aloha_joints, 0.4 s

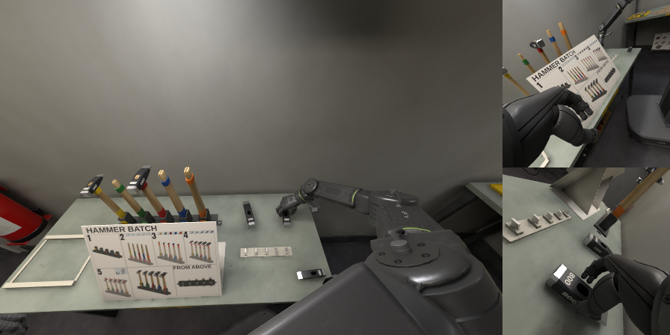R joints 30 57 -63 63 121 -46 -94, 440 -369 37, 0 0 -100, 40 92 0, 40, tips 13 14 105, 20 66 106, 6 66 105, -8 34 55, -17 33 50. L joints 16 90 -44 87 136 -67 -70, 341 443 236, -34 -18 -92, -57 82 4, 23, tips 13 -21 105, 20 -58 105, 5 -57 105, -8 -34 55, -18 -33 49. Torso joints 808. Base. Head -25 44. Camera 127 -34 761, 65 -31 -70, -43 -90 0
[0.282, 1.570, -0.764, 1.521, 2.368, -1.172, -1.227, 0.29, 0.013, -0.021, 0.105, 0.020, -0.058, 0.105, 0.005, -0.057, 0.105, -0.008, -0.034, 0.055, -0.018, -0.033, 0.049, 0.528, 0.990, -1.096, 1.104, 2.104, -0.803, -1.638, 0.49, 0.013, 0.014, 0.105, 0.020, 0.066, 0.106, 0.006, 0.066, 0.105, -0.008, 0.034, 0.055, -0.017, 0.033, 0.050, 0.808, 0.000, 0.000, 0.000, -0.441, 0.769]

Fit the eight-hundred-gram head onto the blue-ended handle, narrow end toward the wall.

[0.282, 1.571, -0.764, 1.522, 2.368, -1.171, -1.227, 0.29, 0.013, -0.022, 0.105, 0.020, -0.058, 0.105, 0.005, -0.057, 0.105, -0.008, -0.034, 0.055, -0.018, -0.033, 0.049, 0.514, 0.945, -1.085, 1.038, 2.108, -0.803, -1.682, 0.19, 0.013, 0.018, 0.104, 0.020, 0.060, 0.106, 0.006, 0.059, 0.105, -0.008, 0.033, 0.054, -0.017, 0.033, 0.050, 0.808, 0.000, 0.000, 0.000, -0.440, 0.769]
